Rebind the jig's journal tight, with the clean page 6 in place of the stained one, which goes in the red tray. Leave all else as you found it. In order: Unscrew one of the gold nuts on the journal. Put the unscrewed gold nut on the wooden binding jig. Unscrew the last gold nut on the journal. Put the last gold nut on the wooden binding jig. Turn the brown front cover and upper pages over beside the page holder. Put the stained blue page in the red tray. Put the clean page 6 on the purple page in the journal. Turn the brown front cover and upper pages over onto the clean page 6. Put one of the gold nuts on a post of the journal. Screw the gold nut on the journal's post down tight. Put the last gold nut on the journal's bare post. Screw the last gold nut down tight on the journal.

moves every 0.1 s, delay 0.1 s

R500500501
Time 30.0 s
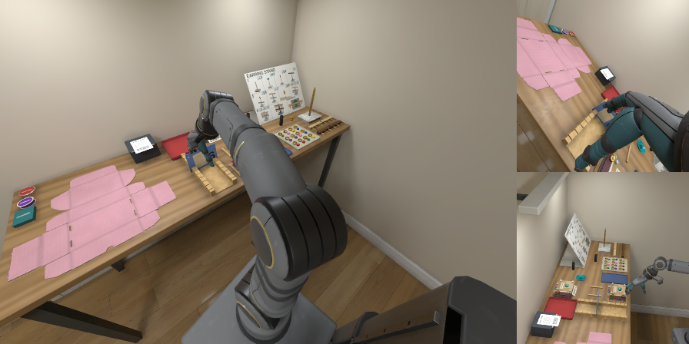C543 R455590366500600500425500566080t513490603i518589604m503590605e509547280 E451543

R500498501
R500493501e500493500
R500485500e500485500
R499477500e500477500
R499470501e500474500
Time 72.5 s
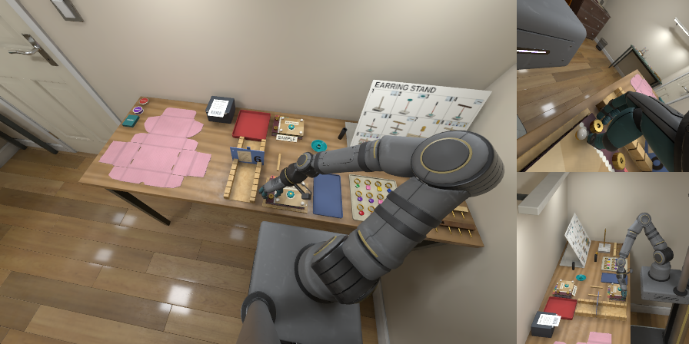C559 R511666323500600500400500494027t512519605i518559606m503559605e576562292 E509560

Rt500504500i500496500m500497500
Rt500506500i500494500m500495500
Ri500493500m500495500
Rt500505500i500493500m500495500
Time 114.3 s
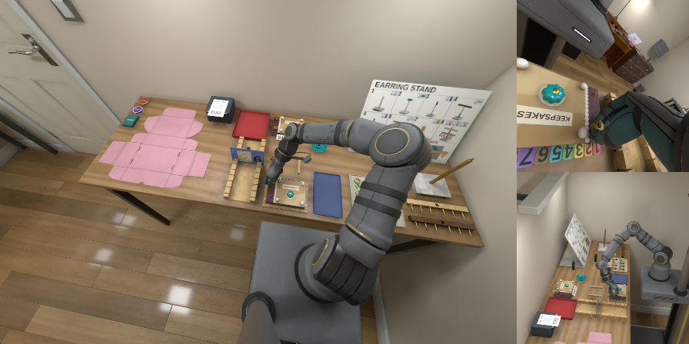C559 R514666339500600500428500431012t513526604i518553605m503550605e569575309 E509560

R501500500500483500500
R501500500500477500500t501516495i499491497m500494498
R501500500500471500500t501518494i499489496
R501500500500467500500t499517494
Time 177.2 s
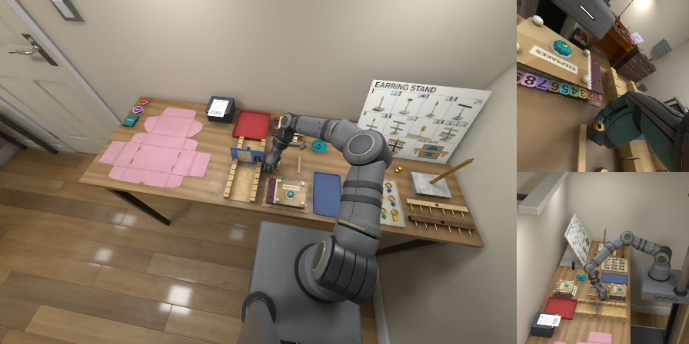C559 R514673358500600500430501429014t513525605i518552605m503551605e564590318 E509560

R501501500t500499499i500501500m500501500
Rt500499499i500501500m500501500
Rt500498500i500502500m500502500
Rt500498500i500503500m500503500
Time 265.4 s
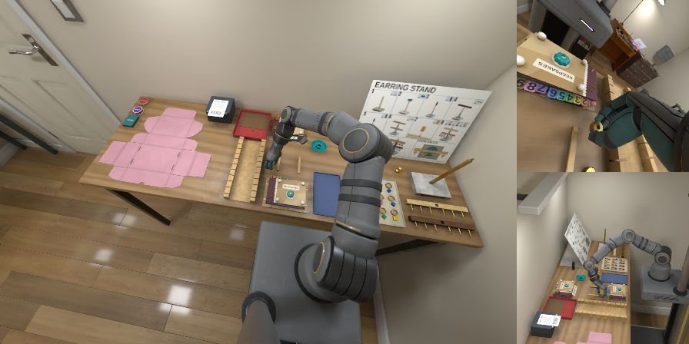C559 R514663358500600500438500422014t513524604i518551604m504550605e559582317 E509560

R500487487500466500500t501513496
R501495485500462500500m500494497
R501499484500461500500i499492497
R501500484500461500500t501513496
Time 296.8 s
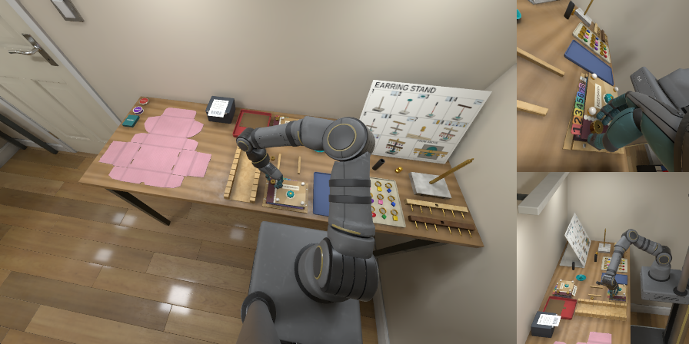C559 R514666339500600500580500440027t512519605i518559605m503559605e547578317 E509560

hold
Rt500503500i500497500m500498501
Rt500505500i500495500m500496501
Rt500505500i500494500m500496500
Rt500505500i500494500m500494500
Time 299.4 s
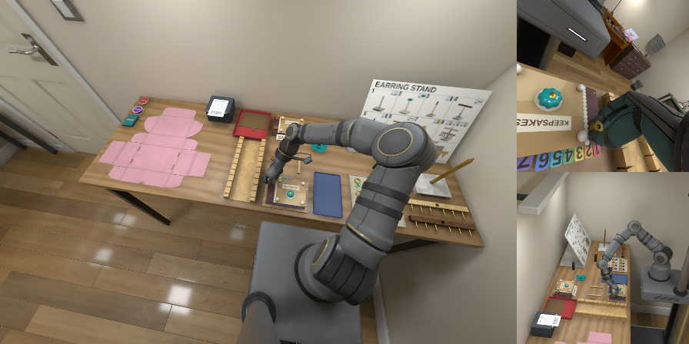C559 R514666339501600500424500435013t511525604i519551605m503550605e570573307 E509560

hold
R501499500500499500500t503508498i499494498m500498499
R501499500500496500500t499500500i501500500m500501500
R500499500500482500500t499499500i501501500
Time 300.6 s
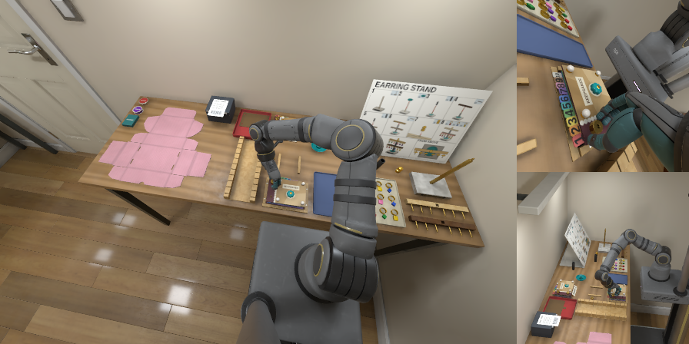C559 R514666339500600500547500412027t512519605i518559606m503559605e553580317 E509560

R500499500500462499500
hold
hold
hold
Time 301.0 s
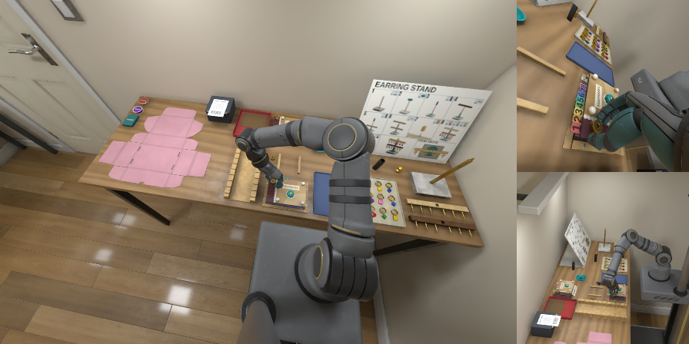C559 R514666339501600500580499441027t512520605i518559606m504559605e547578317 E509560

hold
hold
R501500500
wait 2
Rt500506500i500493500m500495500
hold
Rt500506500i500493499
Rt500505500i500495499m500495500
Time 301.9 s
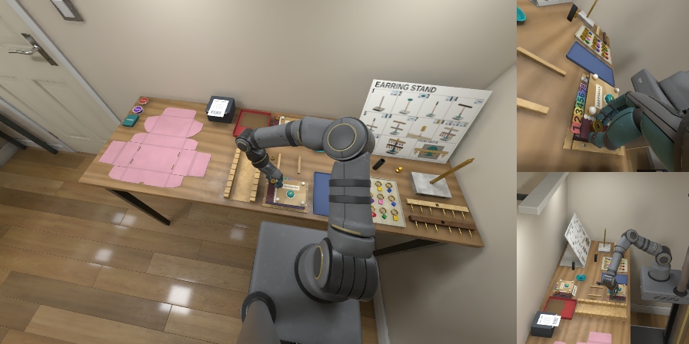C559 R514666339501600500580499440018t512524605i518554606m504555605e547578317 E509560

Rt500500499i500498499m500495500
Rm500495500
Rt501500499m500495500
Rt501503500m500500499
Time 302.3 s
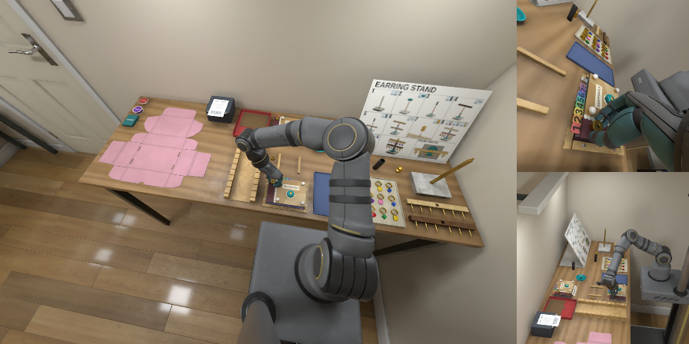C559 R514666339501600500580499440016t512523604i518554606m504551605e547578317 E509560

Rt501509499i499494499m500499499
Rt501513497i499492498m500498499
R501500500500513500500t501511497m500497499
R501500500500537500500t501511497i500492498m500496499
R501500500500560500500
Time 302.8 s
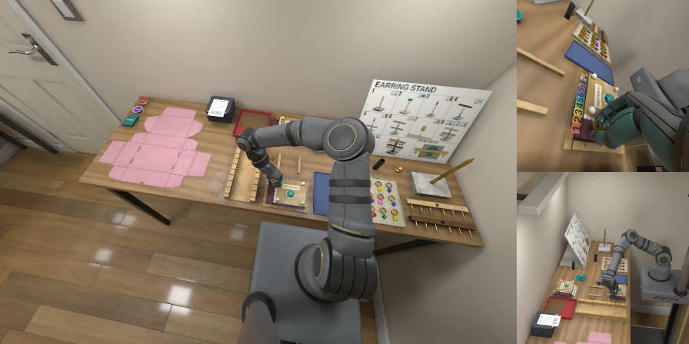C559 R514666339501600500576499435014t512525604i518553606m503550605e548578317 E509560

R501500500500572501500
R501500500500576500500t502513496i499491497
R501500500500576500500t503514496i499490497e540494488
R501500500500576500500t504516495i499490496m500496498
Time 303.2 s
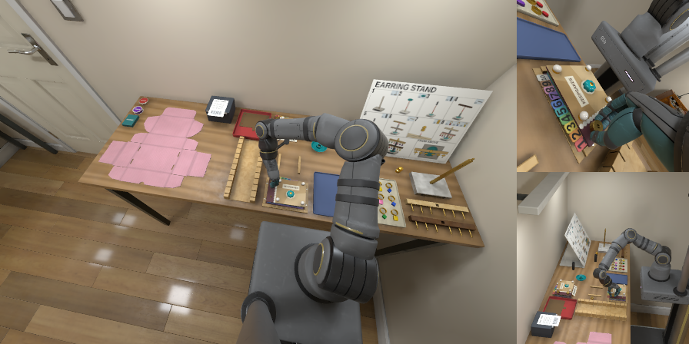C559 R514666339501600500493500400013t511525604i518552606m503550605e558579316 E509560

R501499500500576501500
R502499500500563500500
R502499500500540500500
hold
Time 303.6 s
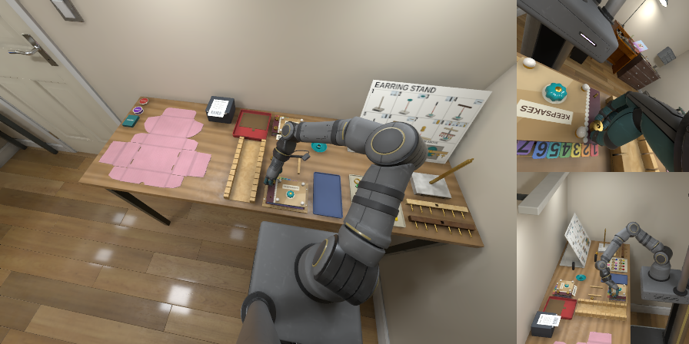C559 R514666339501600500429500429013t511525604i518552605m503549605e568575310 E509560

hold
Rt504513496i499491497m501497499
Rt504511497i499492498m501498499
R500499499500498500500t502505499i499496499m500499500
R501500499500496500500t499500500i500499500m499500500
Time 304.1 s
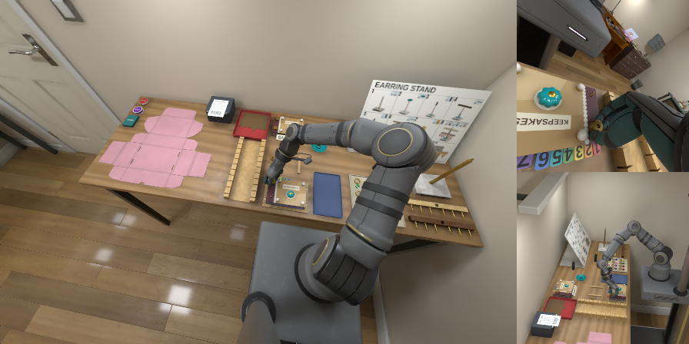C559 R514666339501600500424500435013t511525604i518553606m504550605e570574308 E509560

R500500499500482500500t500499500i500501500m499500500
R500500500500460500500t500499500i500502500m500501500
R500500500500440500500t500498500i500502500m500502500
R500500500500429500500t500498500i500503500m500503500
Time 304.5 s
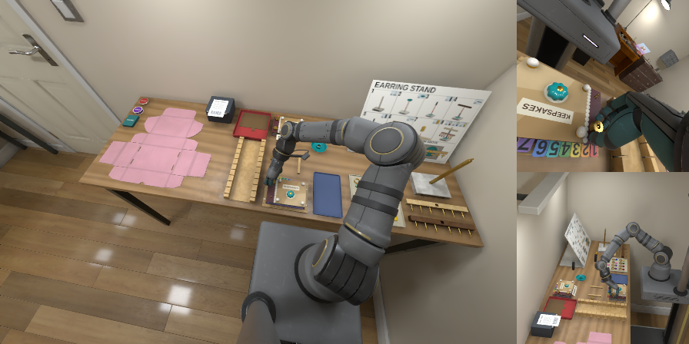C559 R514666339500600500453500412017t511523605i518555606m503551605e565577312 E509560

R501499500500426500500t501495500i500505500m500508500
R501499500500426500500t501497500
R501499500500426500500m501505500
R500499500500426499500t501500500
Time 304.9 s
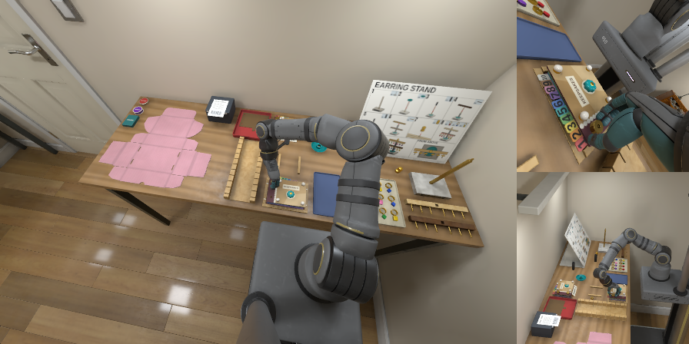C559 R514666339500600500526500404027t512519605i518559606m503558605e556581317 E509560

R500499500500438499500
R500499500500462499500
hold
hold
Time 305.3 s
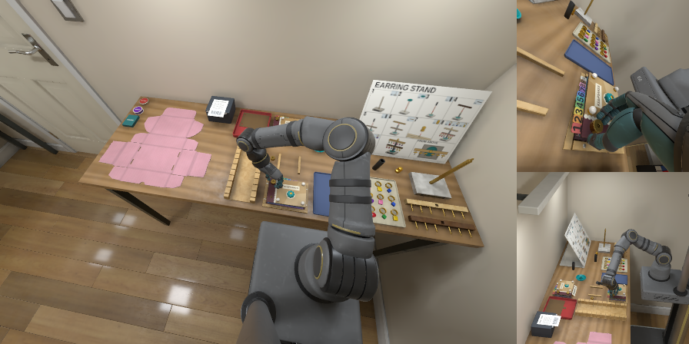C559 R514666339500600500580500440027t512519605i518560606m504559605e548578317 E509560

hold
R500500500t500504500i500496500m500497500
Rt500506500i500494500m500495500
Ri500493500m500495500
Rt500505500i500493500m500495500
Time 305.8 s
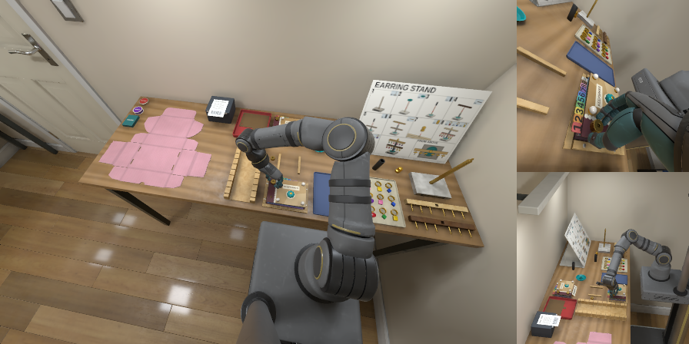C559 R514666339501600500580500440020t513523605i518556606m504556605e547579317 E509560

Rt500505500i500498499m500495500
Rt500500499m500495500
Rt500502500i499497499m500499500
Rt501507498i499491498m500498499
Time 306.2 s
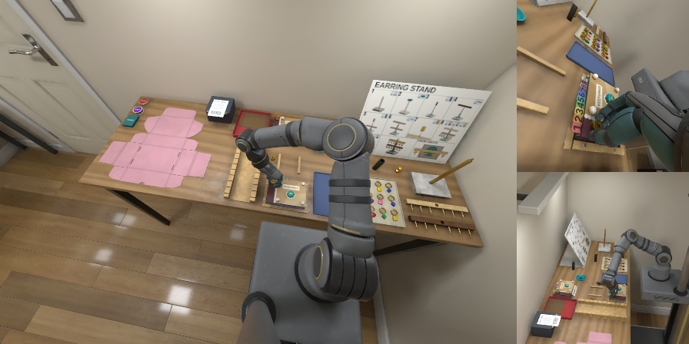C559 R514666339501600500580500440016t512524605i518554606m503552606e547579317 E509560

Rt501512497i499489498m500497498
Rt501512496i499489497
R501499500500504500500
R501499500500525500500t501512497
R501500500500549500500
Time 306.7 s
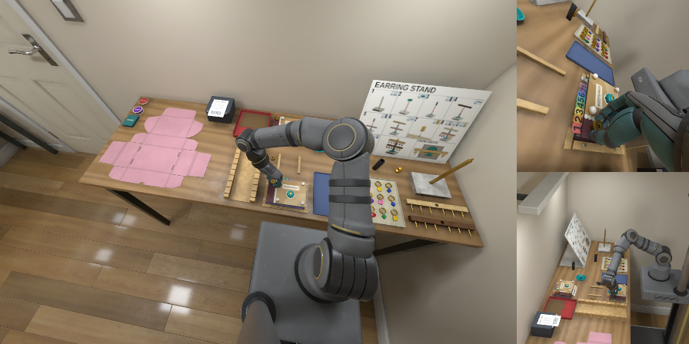C559 R514666339501600500579500438014t512526604i518553606m503551605e547579317 E509560

R501500500500567501500
R501500500500574501500t503513496e533504496
R501499500500576500500t503514495i500489496m500496498
R501499500500576500500t503516495i499488496
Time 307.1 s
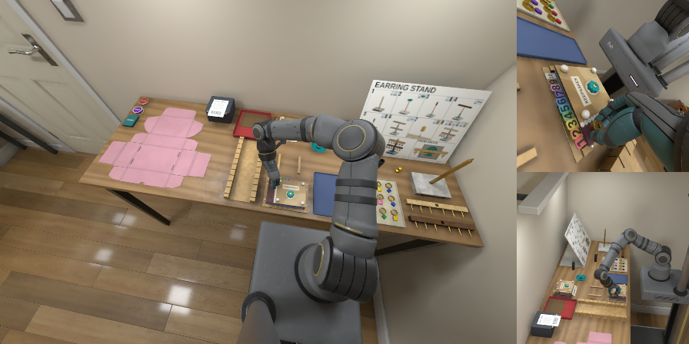C559 R514666339500600500504500400013t512526605i518553606m503551605e557580316 E509560

R501499500500576500500i499488496
R501499500500572501500
R501499500500551501500
R501499500500527500500
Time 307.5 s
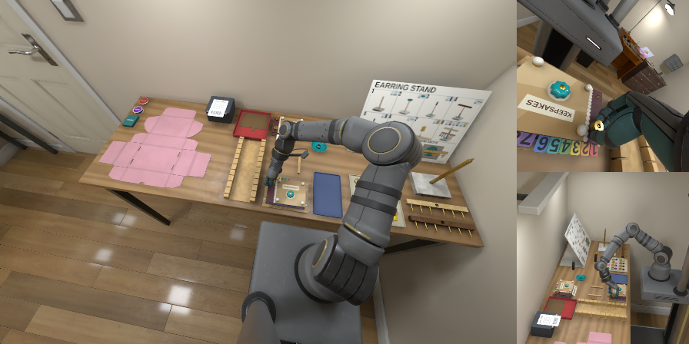C559 R514666339500600500434500425013t511526604i518552606m503551605e567576311 E509560

hold
hold
hold
R501499500500497500500t503512496i499491497m500497499
R500499500500491500500t501504499i500497499m500499500
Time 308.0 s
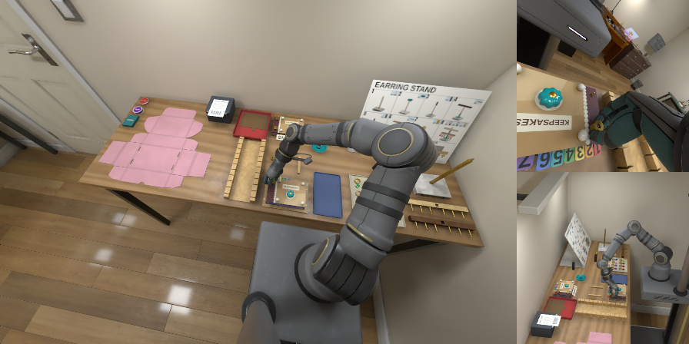C559 R514666339501600500424500435013t511526604i518552606m503551605e570573308 E509560

R500499500500470501500t500499500i500501500m500501500
R500499500500449501500t500499500i500501500m500501500
R500500500500433500500t499498500i500502500m500502500
R500500500500427499500t499498500i500502500m500503500
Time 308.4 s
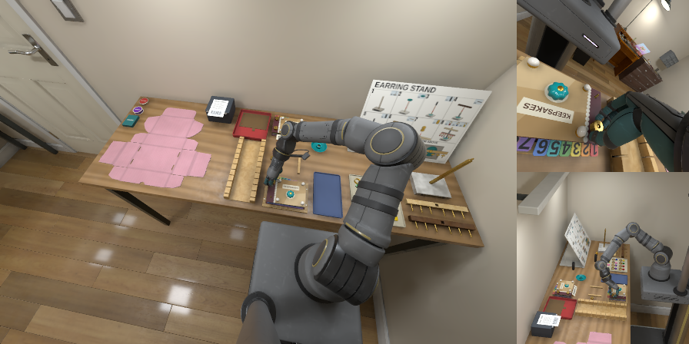C559 R514666339500600500453500412017t512523605i518554606m503552605e564578313 E509560

R501500500500426499500t500495500i500506500m500506500
R501499500500426500500m500506500
R501499500500426500500t501497500i500503499
R500499500500429499500m501502500
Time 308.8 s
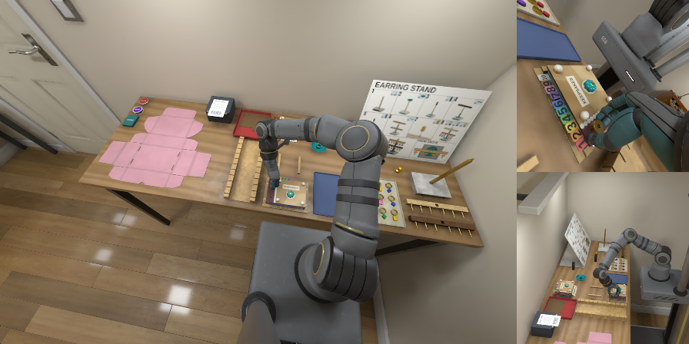C559 R514666339500600500526500404025t512520605i518559606m503557605e554581317 E509560

R500499500500450499500t501500500
R500499500500474499500
R501500500
hold
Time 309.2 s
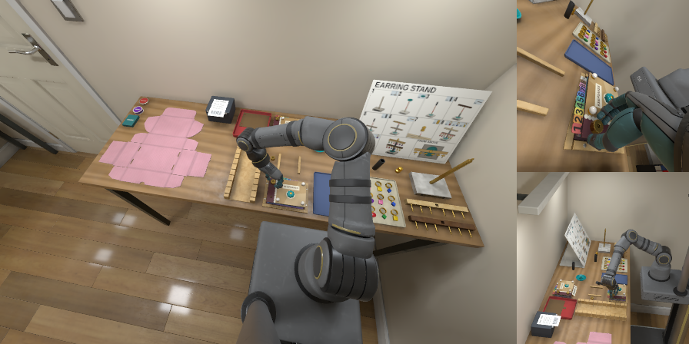C559 R514666339500600500580500439027t512519605i518560605m504559605e548579317 E509560

R501500499500500500500
hold
R501499500t500504500i500498500m500498500
Rt500506500i500496500m500495500
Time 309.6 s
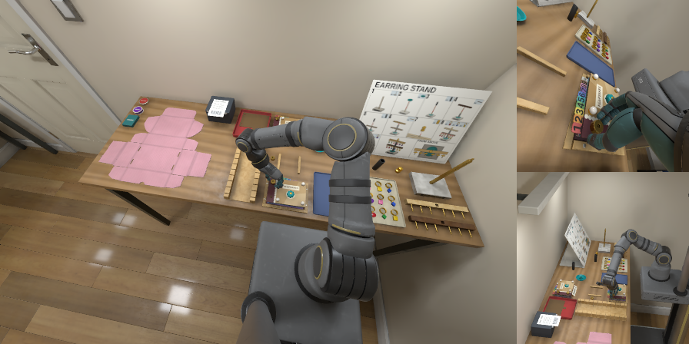C559 R514666339501600500580500441027t513519605i518560605m504559605e548579317 E509560

hold
Rt500505500i500496500m500495500
Rt500505500i500496500m500495500
Rt500500499i500496500m500495500
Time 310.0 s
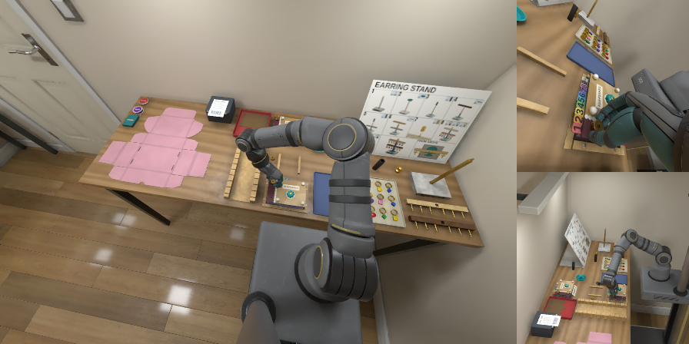C559 R514666339501600500580500440017t513524605i518555605m504553605e548579317 E509560

Rt500502499i500501500m500499500
Rt501508498i500497499m500499499
Rt501514496i499494498m500497498
Rt501515496i499493498
R501500500500504500500i499493498m500496498
R501500499500525500500
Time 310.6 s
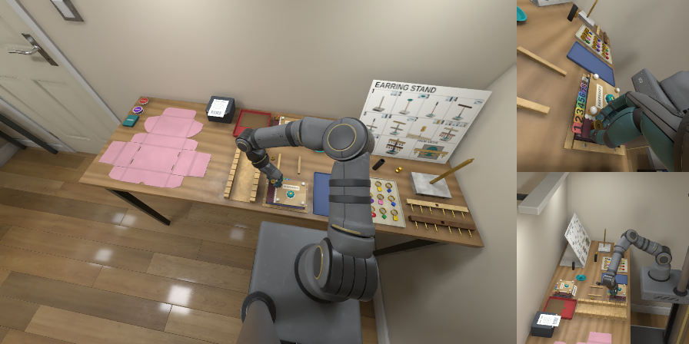C559 R514666339501600500580500440014t513526604i517554605m504552605e548579317 E509560

R501500499500549500500i500492498
R501500500500568500500t501514495m500496498e525508500
R501499500500574500500t502515495
R501499500500576501500
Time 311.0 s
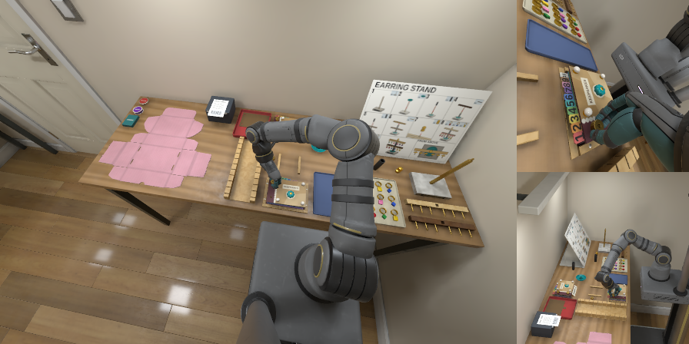C559 R514666339501600500537500407013t512526604i518553605m503552605e551580317 E509560

R501499500500576501500i499492497
R501500499500576501500
R500499500500572500500
R500499500500551500500
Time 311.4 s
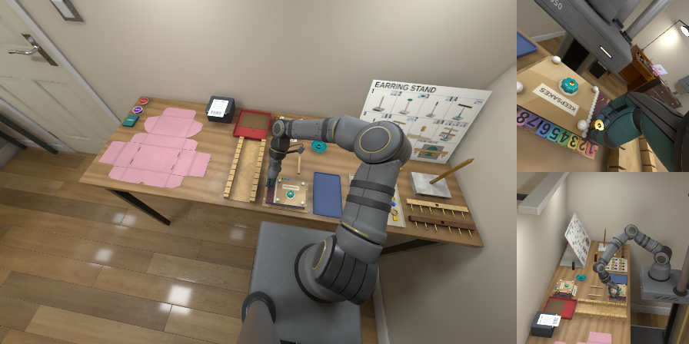C559 R514666339500600500450500413013t512526604i518553605m503552604e564578313 E509560

R500499500500527500500
hold
hold
hold
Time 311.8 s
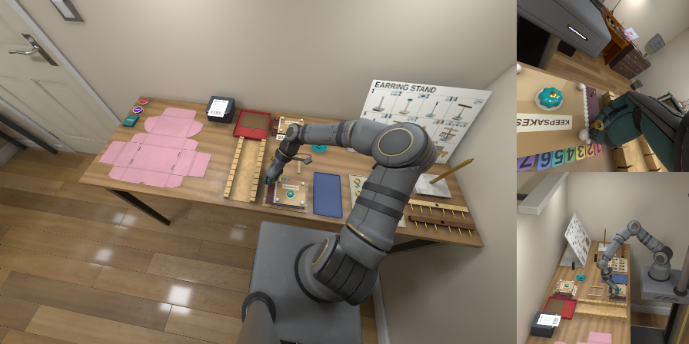C559 R514666339500600500424500435013t512526604i518554605m503552604e570574308 E509560

R501499500500497500500t502511497i500494498m500497499
R500499500500491500500t501504499i500498500m500499500
R500499500500470500500t500499500i500501500m500501500
R500500499500449500500t500499500i500501500m500501500
R501500499500433500500t499498500i500502500m500502500
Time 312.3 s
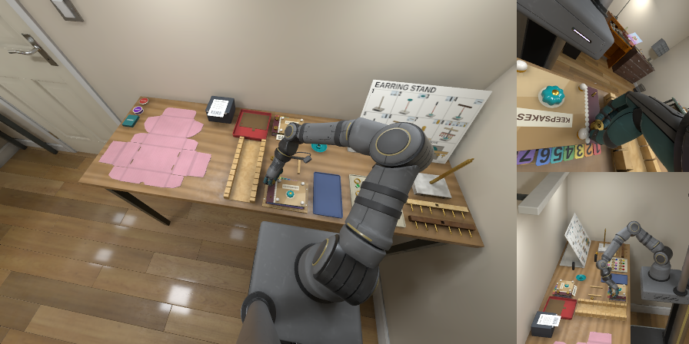C559 R514666339500600500437500422016t513525605i518555605m503553605e566576311 E509560

R501500500500428500500t499498500i500502500m500503500
R500499500500426500500t499496500i500503500m500504500
R500499500500425499500i500501500
R500499500500425499500t500497500i500501500m500503500
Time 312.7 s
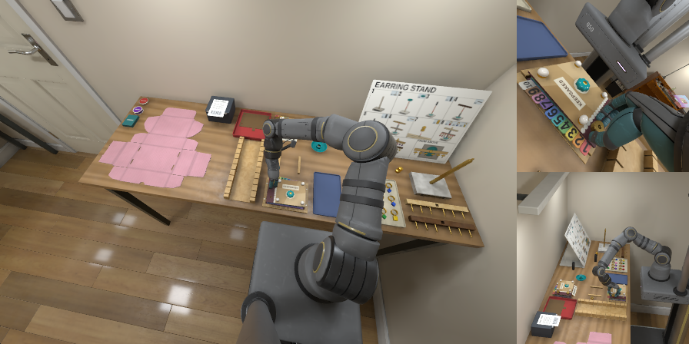C559 R514666339499600500505500400021t512523605i518557605m503556605e557580316 E509560

R500499500500429499500i500501500
R500499500500450499500
R500499500500474499500t501499500m501501500
Ri500501500
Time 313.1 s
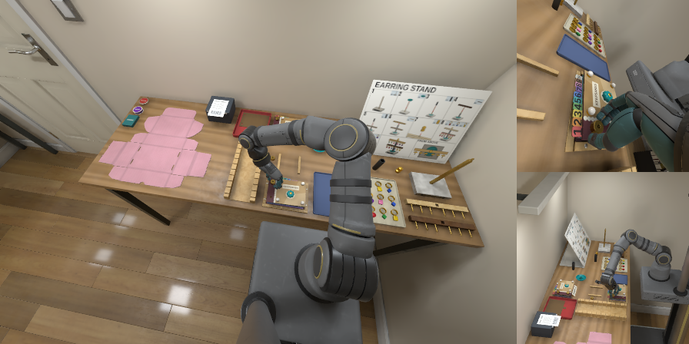C559 R514666339500600500576500435025t512520605i518558605m503558605e548579317 E509560

R501500500500499500500
hold
Rt500503500i500498500m500498500
Rt500505500i500496500m500496500
Rt500505500
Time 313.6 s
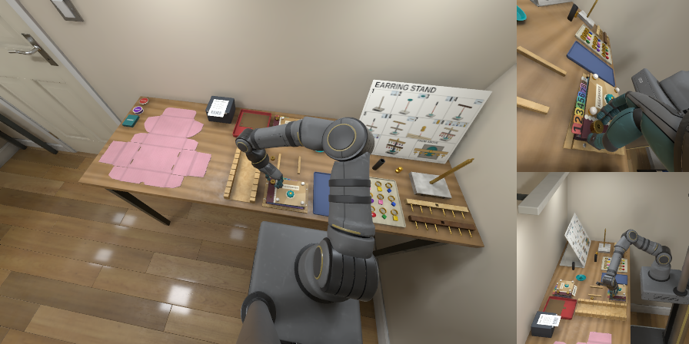C559 R514666339501600500580500440026t513520605i518559605m504559605e548579317 E509560

Rt500505500i500496500m500496500
Rt500499500i500496500m500496500
Rt500499500i500496500m500496500
Ri500501500m500496500
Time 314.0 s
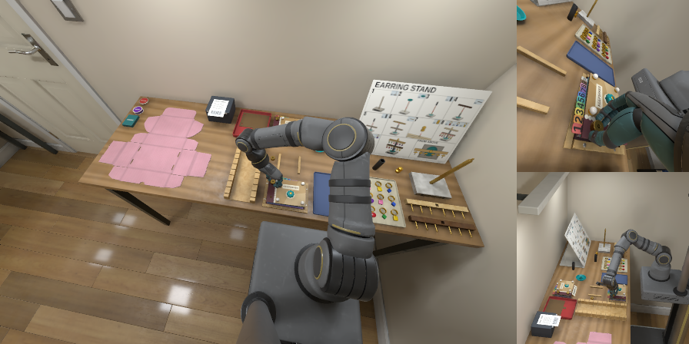C559 R514666339501600500580500440018t513523605i518554605m504553605e548579317 E509560

Ri500501500m500496500
Rt500503500i500498500m499500500
Rt500508498i499494499m500499499
R501499500500504500500
R501500500500525500500t501508498m500497499
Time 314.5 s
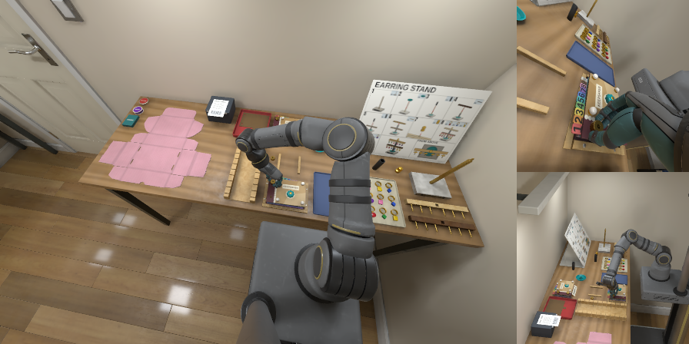C559 R514666339501600500580500440015t513524605i518553605m503552605e548579317 E509560

R501500500500549500500t501509498i500494498m500497499e516510503
R501500500500568500500t501510497i500493498
R501499500500574500500t501511497m500496499
R501499500500576500500i500493498
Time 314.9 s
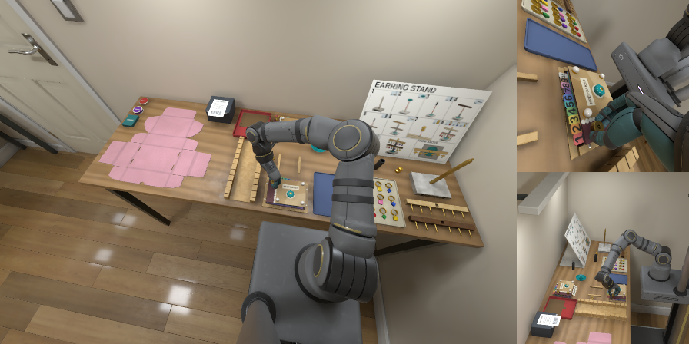C559 R514666339501600500536500407014t512525604i518552605m503551605e552581318 E509560

R501499500500576500500t502513496i499492497m500495498
R501499500501576501500t503514496i499491497
R501499501501572501500t503515496i499490497
R501499501500551500500
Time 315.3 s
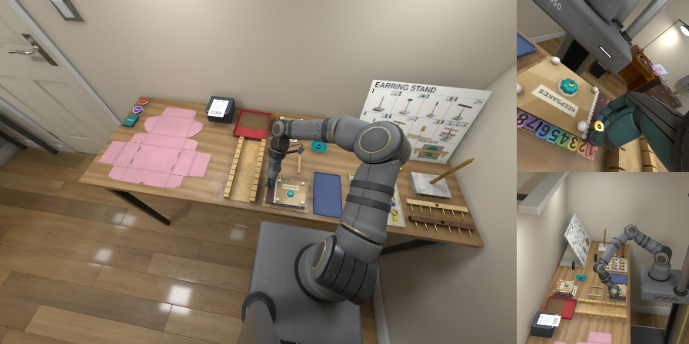C559 R514666339501600500450500413014t512525604i518552605m503551605e564578313 E509560

R501499500500527500500
hold
hold
hold
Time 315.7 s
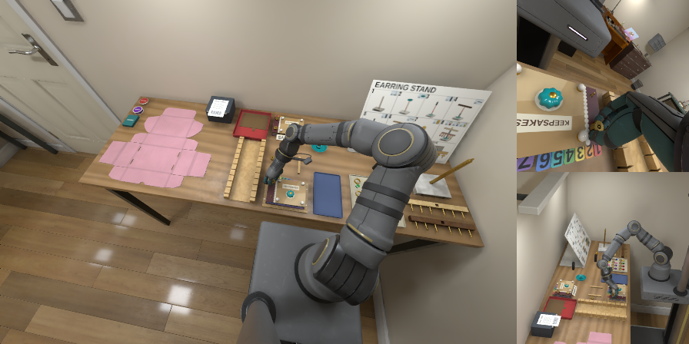C559 R514666339501600500424501435013t512525604i518552605m503551605e570574308 E509560

R501499500500497500500t502511497i499493498m501497499
R501499500500491500500t501504499i500498499m500499499
R500500500500471500500t500499500i500501500m500501500
R500500500500449500500t500499500i500501500
